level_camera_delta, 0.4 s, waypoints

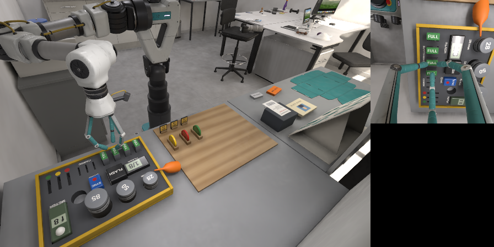R -235 494 445, -1 100 -2, 10 -2 -99, 28, tips 0 -20 199, 18 10 199, -18 10 199. Base. Camera 598, 3 65 76, 100 -5 0

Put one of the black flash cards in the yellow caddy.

R530500530500423500475t500513497i485491496m515491496 B500500500
